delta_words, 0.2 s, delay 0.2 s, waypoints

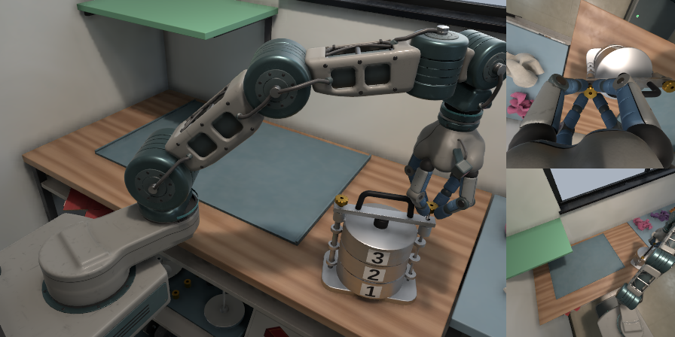R 324 459 595, 0 100 0, -51 0 86, 19, tips 0 -19 157, 18 0 156, 0 19 157, -19 0 157. Base. Camera 667, 1 55 84, 100 -2 0

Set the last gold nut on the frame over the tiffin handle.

R down 10 close 15t500505498i489498495m499491496r510498495 B500500500
